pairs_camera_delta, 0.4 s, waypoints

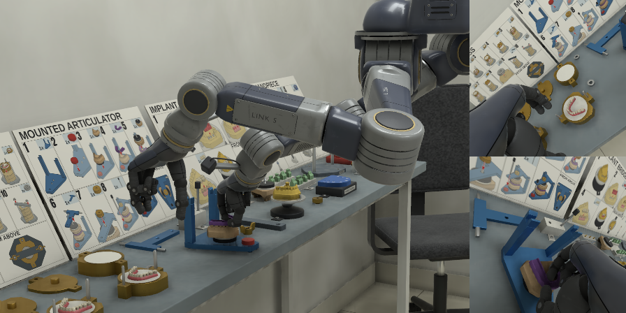R -11 149 1682, -2 96 28, -40 -26 88, 2, tips 18 34 106, 18 57 108, 6 45 63, -10 43 56, -22 42 51. L -127 90 1360, 3 98 20, 80 10 -59, 69, tips 15 -5 124, 24 -89 125, 6 -89 125, -10 -40 66, -21 -39 59. Base. Camera 521, -2 -98 -19

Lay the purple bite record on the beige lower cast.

R: position x=+0 y=+1 z=+1 rotation rx=+0.0 ry=+0.1 rz=-0.1 grip=+8 thumb thumb_x=+0 thumb_y=-6 thumb_z=+1 index index_x=-1 index_y=+6 index_z=+0 middle middle_x=+0 middle_y=+0 middle_z=+0 ring ring_x=+0 ring_y=-1 ring_z=+0 little little_x=+0 little_y=+0 little_z=+0 | L: position x=+0 y=+0 z=+0 rotation rx=-0.1 ry=+0.0 rz=+0.0 thumb thumb_x=+0 thumb_y=+0 thumb_z=+0 index index_x=+0 index_y=-1 index_z=+0 middle middle_x=+0 middle_y=+0 middle_z=+0 ring ring_x=+0 ring_y=+0 ring_z=-1 little little_x=+0 little_y=+0 little_z=+0 | base forward=+0 left=+0 turn_left=+0.0
